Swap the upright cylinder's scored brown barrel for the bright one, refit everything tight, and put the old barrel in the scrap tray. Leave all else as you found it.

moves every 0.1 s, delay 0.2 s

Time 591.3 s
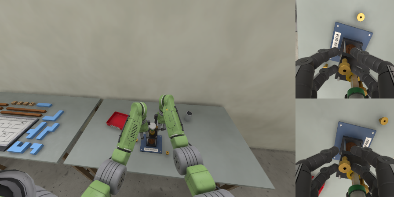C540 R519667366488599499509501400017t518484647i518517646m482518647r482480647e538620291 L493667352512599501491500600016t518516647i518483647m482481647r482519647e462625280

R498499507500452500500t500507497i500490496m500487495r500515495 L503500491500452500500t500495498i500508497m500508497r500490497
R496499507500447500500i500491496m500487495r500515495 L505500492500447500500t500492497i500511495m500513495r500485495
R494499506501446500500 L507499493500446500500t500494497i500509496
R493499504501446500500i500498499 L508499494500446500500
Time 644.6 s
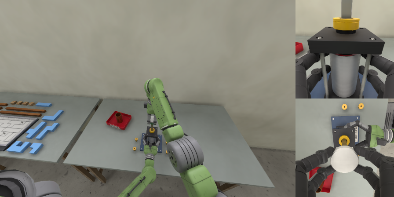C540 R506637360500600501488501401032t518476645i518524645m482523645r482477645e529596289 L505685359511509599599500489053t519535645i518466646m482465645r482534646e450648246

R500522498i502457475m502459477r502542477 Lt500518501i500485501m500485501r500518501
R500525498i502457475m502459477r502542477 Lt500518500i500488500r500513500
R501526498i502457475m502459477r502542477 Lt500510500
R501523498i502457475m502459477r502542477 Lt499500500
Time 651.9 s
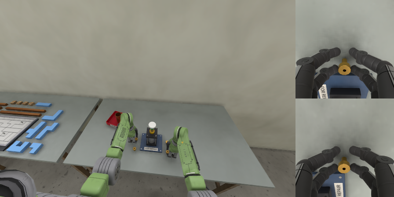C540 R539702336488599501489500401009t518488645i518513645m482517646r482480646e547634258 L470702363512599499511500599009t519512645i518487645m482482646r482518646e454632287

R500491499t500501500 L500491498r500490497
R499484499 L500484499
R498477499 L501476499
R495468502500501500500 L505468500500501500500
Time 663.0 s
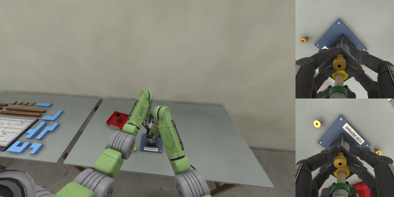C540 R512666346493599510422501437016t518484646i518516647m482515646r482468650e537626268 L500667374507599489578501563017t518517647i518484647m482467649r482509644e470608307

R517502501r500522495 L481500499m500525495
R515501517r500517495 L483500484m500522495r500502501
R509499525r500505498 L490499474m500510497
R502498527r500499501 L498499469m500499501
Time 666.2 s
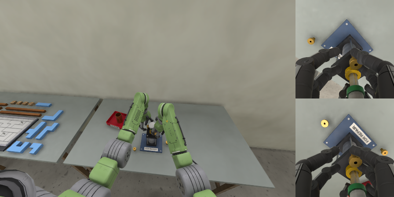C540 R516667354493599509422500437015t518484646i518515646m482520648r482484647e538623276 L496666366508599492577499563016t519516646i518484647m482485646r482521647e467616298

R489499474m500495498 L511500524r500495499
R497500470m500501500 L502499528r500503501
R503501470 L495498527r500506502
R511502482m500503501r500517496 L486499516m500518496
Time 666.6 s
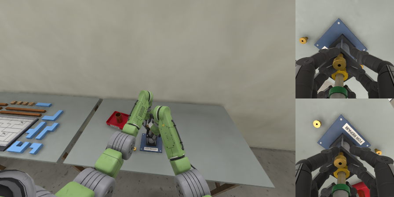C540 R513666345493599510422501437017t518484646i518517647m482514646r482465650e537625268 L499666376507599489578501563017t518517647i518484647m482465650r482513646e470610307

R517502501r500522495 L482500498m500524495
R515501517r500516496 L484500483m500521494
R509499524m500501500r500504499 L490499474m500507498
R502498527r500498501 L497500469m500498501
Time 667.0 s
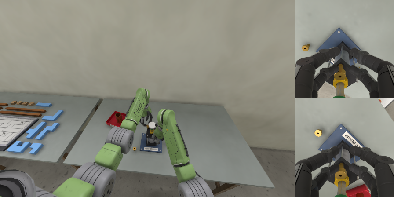C540 R518667345493599509422500437017t518484646i518517647m482516647r482486646e540626267 L493666375508599491578500563017t518517647i518484647m482487645r482516647e467611306

R498498527 L505502468m500495502r500493498
R490499515m500488498 L514503482m500495502r500480496
R483499499m500483497e493497500 L519503501r500474494
R484500483m500487497 L517500517t500501500r500482494
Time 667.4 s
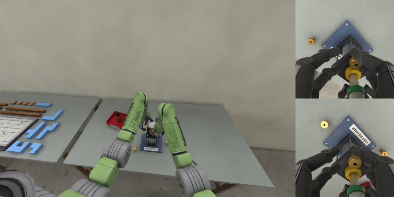C540 R516666355492599508423499437017t518484646i518517647m482527649r482484646e538623276 L495666366508599492577499563016t518516647i518484647m482485646r482526649e467616298

R488499473 L513499524r500489496
R497500469m500498500 L504499528t500504501r500502501
R503501470 L495498527r500507503
R515504482r500514498 L482498515t500500501m500517496
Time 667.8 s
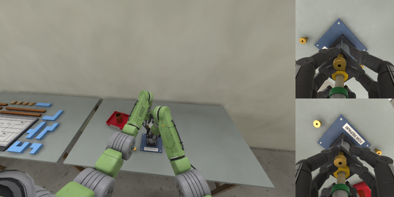C540 R512666345493599511423501437016t518484646i518516647m482516646r482465650e537625268 L500667375508599488577501563017t518517647i518484647m482464650r482511645e471610307

R522503498r500525495 L475498500t500499500m500527494
R516500506r500520495 L483499494m500523494
Rr500506498 Lm500508498
R501500499r500498500 Lm500498501
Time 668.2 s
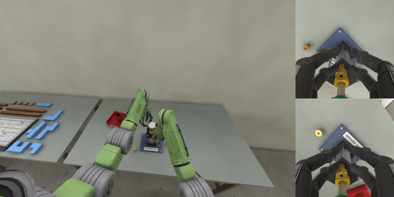C540 R518667344492599509422500437017t518484646i518517647m482516647r482486646e540626265 L493667376508599491578500563017t518516647i518484647m482487645r482516646e467610307

Rr500496501 L500499498m500494502
hold
hold
R507499498t500494500i500505500m500506500r500494500 L492500499t500506500i500495500m500494500r500506500
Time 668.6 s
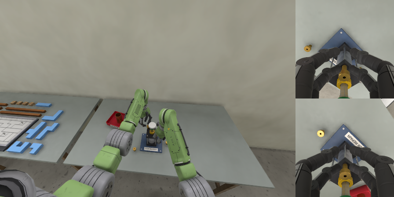C540 R519667344493599509422500437017t518484646i518517647m482516647r482484646e540626265 L493667376508599491578500563016t518516647i518484647m482484646r482516646e467610307

R514500498t500489500i500511500m500511500r500489500 L483501499500499500500t500511500i500489500m500489500r500512500
R523504500500499500500r500490500 L473504494500497500500t500510500
R529508502500496500500 L467508487500493500500
R529513505501486500500 L468515476500484500500
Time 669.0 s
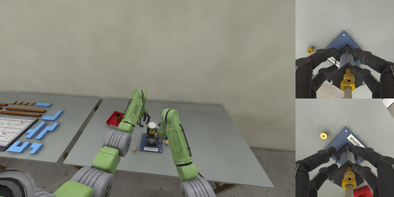C540 R524668344492599509423500437034t518474647i518525647m482525647r482475646e542626264 L486668375508599491577500564034t518526647i518475647m482476646r482525646e464612306

R525518508501476500500 L474521465500475500500
R521523511500471500500 L478525459500472500500m500499500
R518526514500470499500 L481526459499472500500
R517528515501470499500 L482526459499473500500
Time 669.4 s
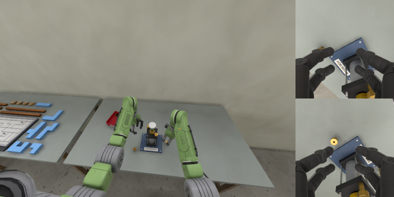C540 R537677348489599505450499413038t518473646i518527647m482527647r482473646e546627268 L473678361511599495548499588039t518527647i518473647m482473646r482528646e456626290

R516529515501472500500 L483526461499474500500
R513529511501478500500 L486528468499479500500
R509527507501485500500 L490528477499485501500
R505523504501492500500 L495524487499492501500
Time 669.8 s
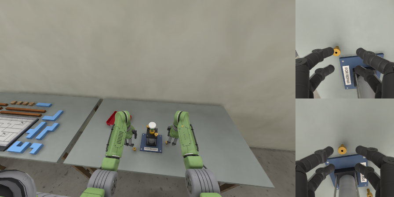C540 R542688354488599502482499402038t518473646i518527647m482527647r482473646e548627275 L467688347513599498518499598039t518527647i518473647m482473646r482528646e452637272

R502517501 L498519494
R500509500 L499510498500500500500
L500503499
hold
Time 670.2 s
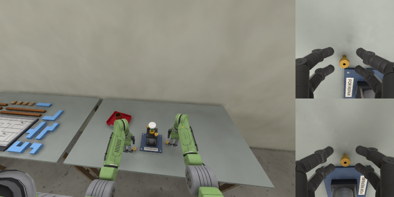C540 R544696355487599501489500401038t518473646i518527647m482527647r482473646e549628277 L466696344512599498510500599039t518527647i518473647m482473646r482528646e451640268

hold
R496505498i500499500m500499500 L504505498t500499500i500501500m500501500r500498500
R493512499t500504499i500494499m500494499r500506499 L508511497t500496499i500506499m500505499r500495499
R494515499t500501500i500499500m500499500r500501500 L507514498t500499500i500501500m500501500r500499500
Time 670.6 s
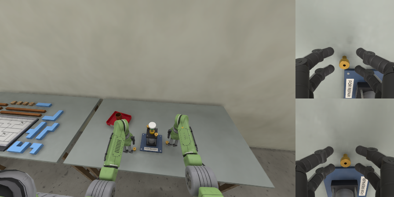C540 R543697355488599502489500401038t518473646i518527647m482527647r482473646e549628277 L466697344512599499511500599038t518527647i518473647m482473646r482527646e451640268

R497513499t500503499i500495499m500495499r500505499 L503514499t500497499i500504499m500504499r500496499
R499508499t500501500i500499500m500498500r500501500 L501509499t500499501i500501501m500501501r500499501
Rt500506500i500493500m500493500r500506500 Lt500493501i500507501m500506501r500494501
Rt500510501m500496501r500509501 Lt500490501i500504501m500509501r500491501
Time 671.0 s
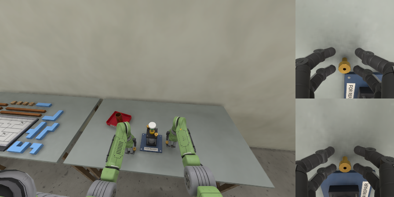C540 R541703355488599501489500401031t518476646i518523646m482522646r482477646e548630277 L468703343512599498511500599031t518524647i518477647m482476646r482524646e452642267

Rt500506501i500496501m500496501r500504501 Lt500494500i500506500m500505500r500495500
Rt500504500i500496500m500499500r500501500 Lt500496500i500505500m500505500r500495500
Ri500498500m500496499r500503499 Lt500497498i500506498m500505498r500494498
R500499499t500504498i500494498m500491497r500509497 L500499499t500494497i500510496m500510496r500489496
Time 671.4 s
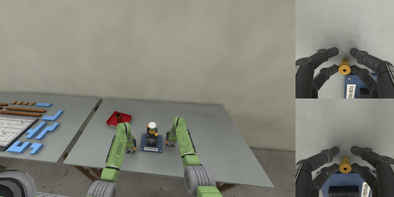C540 R541703355488599502489500401018t518484647i518518647m482519647r482481647e548630277 L468703343512599499511500599017t518516647i518483647m482481647r482519647e452642267

R500494499t500506498i500492497m500489496r500512496 L500494499t500499500i500501500m500504499r500495499
R500488499t500505498i500493497m500489496 L500488499t500502501m500504499
R499480500 L501481499m500505500r500494500
R497474501500498499500 L503475499500499500500m500506499r500493498
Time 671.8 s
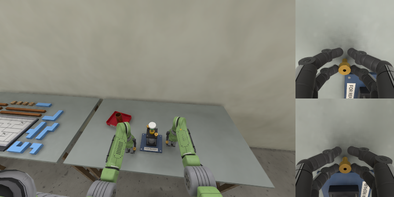C540 R541701355488599502489500401005t518489645i518510644m482518647r482482647e548629277 L468701343512599499511500599010t518513646i518487646m482482647r482519648e452641267

R494469503500488499500 L506469499500489500500m500507499r500493498
R492467505500477500500 L509468499500478500500m500508498r500492497
R489467508500470500500 L512468500500471500500m500509498
R487468509499468500500 L513469500500468500500m500510497r500491497
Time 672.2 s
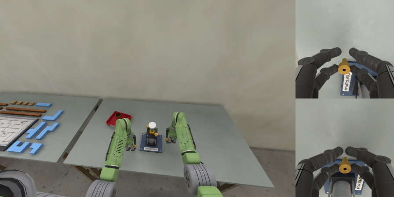C540 R539687357488599499512501401002t518490644i518509643m482518647r482482647e547625279 L471687343512599502489500599012t518515646i518486647m482481648r482518648e452639267

R486468509499467500500 L515470500500468499500
R487468509500467500500 L515469500500468499500m500511496r500490496
R486468509500467500500 L515469499499467500500m500512496
R486469509500467500500e491468520 L515469499499467500500r500489496e504496506
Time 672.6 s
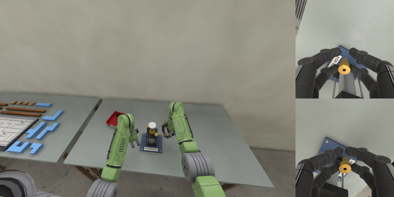C540 R533673361491599493558500418002t518490644i518509643m482518647r482482647e544614287 L477674344510599507443500582013t518515646i518486647m482482648r482518648e454638267

R485473510500467500500e495481512 L516472500500468500500m500513495e509491510
R483477512500469500500e494496510 L519477502500469500500r500488496e510486510
R479486514500476500500 L524485503499474500500m500514495e511486510
R476493516499483500500 L527493504500481499500m500514495r500487495e512491511
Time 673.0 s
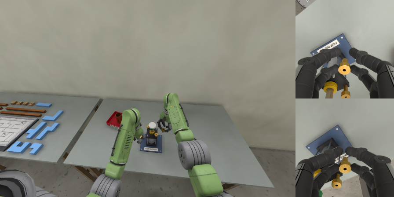C540 R527664365494599490586500449002t518490644i518509643m482518647r482482647e540607295 L484664344506599511415499552013t518515646i518486647m482482648r482518647e458634271

R477499515500487500500e486476521 L525498504500486499500m500515494r500486495
R481501512501490500500e489482516 L520501504500489500500
R487501505501494500500e493494509 L513501503500494500500m500516494r500485494e506501507
R494502498501497500500 L506502502m500516494
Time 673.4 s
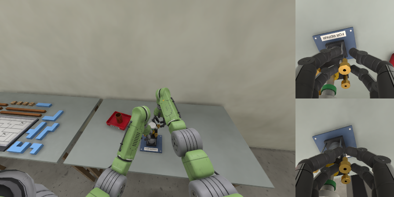C540 R517663372497599488595499469002t518490644i518509643m482518647r482482647e534598303 L494663346503599511405500530013t518515646i518486647m482483647r482518647e463631274

R498499497501499501500 Lr500484494
Lm500517493r500483493
R500499498 L500499499
Lm500518493r500482493
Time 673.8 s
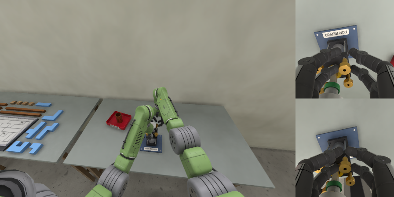C540 R516662372497599489596500471002t518490644i518509643m482518647r482482647e533599303 L496662347503599511404500529013t518515646i518486647m482483647r482518647e464631276

hold
Lr500481493
Lm500519492r500481492
Lr500480492
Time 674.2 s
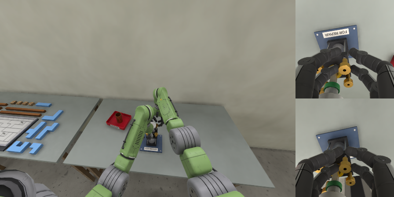C540 R516663372496599489596500471002t518490644i518509643m482518647r482482647e533599303 L496663347503599511404500529013t518515646i518486647m482483647r482518647e464631275

R501500497 L501500500m500520492
R501501496 L502502501m500520491r500479491
R501502495 L502503502m500521491
R500502496 L501502501r500478491
R499502496 L500502501m500521491
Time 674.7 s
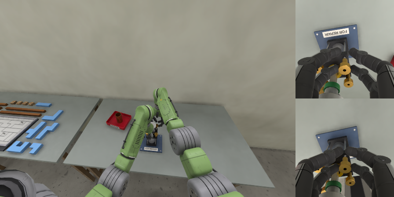C540 R516663372496599489596500471002t518490644i518509643m482518647r482482647e534600302 L496663348503599511404500529013t518515646i518486647m482483647r482518647e464631276

R499502496 L500502501m500522491r500477491
R500503497 L500502499m500522490r500477490
R501503499 L500503498m500523490r500476490
L500502498
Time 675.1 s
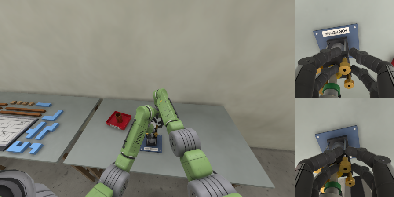C540 R515665371496599489596500471002t518490644i518509643m482518647r482482647e533601301 L496665349503599511404500529013t518515646i518486647m482483647r482517647e464632277

Lr500475489
Lm500524489
Lr500474489
hold
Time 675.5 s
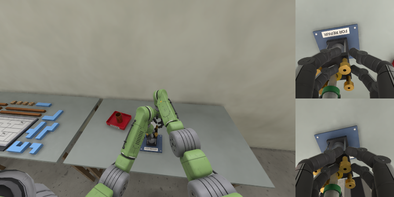C540 R516665371496599489596500471002t518490644i518509643m482518647r482482647e534601302 L496666349503599511404500529013t518515646i518486647m482483647r482517647e464632276

Lm500525489r500473488
hold
R501499497 Lr500472487
Lm500526488
hold
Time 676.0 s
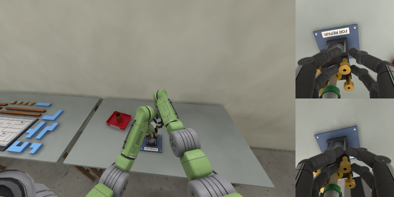C540 R516665371496599489596500471002t518490644i518509643m482518647r482482647e534601301 L496666349503599511404500529013t518515646i518486647m482483647r482517647e464632276

Lm500527488r500471487
Lr500471486
Rt500501499i500498499m500487495r500513495 Lm500527487r500470486
R500501499t500502499i500497499r500514495 L500501498501499500500m500528487
R502502499500509500500 L498502499501509500500r500470485
R505501497500530500500m500487495 L495502501500531500500m500529487
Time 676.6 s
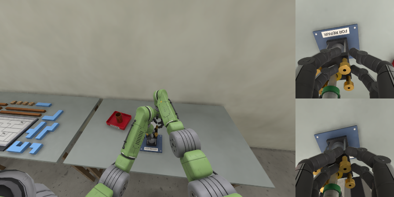C540 R516666371496599489596500471001t518491643i518508643m482518646r482482646e534601302 L496666349503599511404500529013t518515646i518486647m482483647r482517647e464632276

R507501494500547500500 L493501502500547500500m500529486r500469485
R507501492500554500500 L493501504500553500500
R506501491500555500500 L494501506500554501500m500530486r500469484
R504500490500554500500 L496501507500554501500r500468484
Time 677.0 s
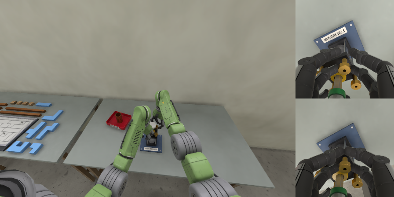C540 R518666370492599492571500430000t518492643i518507643m482517646r482482646e537608298 L494666350509599509429500570013t518515646i518486647m482483647r482517647e462630277

R502500491499544500500t500499500i500501500m500488496r500513495 L497501506500544500500t500505500i500494500m500525487r500474486
R501499495499523500500t500494502i500506502m500495498r500507498 L499499502500522500500t500508500i500491500m500521488r500477487
Rt500488503i500513504m500502500r500498500 Lm500520488r500479487
R500498498t500487503i500515504m500505501r500495500 Lt500504500m500519489r500479488
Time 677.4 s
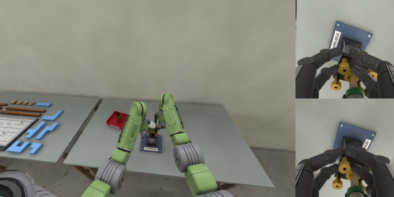C540 R519666367488599499510500401000t518491643i518507643m482517646r482482646e538615292 L493666353513599501490500599018t518517646i518483647m482483647r482517647e461626282

R499498499500489500500m500505500r500495500 L500498497501490500500m500518491r500480489
R499499503500470500500m500504500r500496500 L501497494500470500500m500517492r500481490
R497499506500454500500i500502500m500502500r500498500 L502497491500454500500m500516493r500482491
R495498506500448500500 L504498491500448500500m500515493r500483492
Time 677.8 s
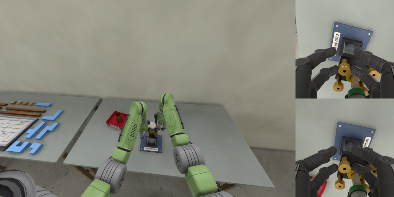C540 R519666367488599497521500402028t518478647i518522647m482522646r482478647e538613294 L493666352512599503479500598030t518523646i518477647m482483645r482517645e462627279

R494498505501447500500t500505500i500494500m500495500r500505500 L506498492500447499500t500496500i500505500m500503500r500497500
R493498504501447500500i500495500 L507497493500447499500m500498501r500502501
R493499502500457500500t500505500i500495500m500495500r500505500 L506498494500457500500t500496500i500505500m500497502r500503502
R497499500500477500500t500505500i500495500m500495500r500505500 L503499496500477500500t500496500i500505500r500503501
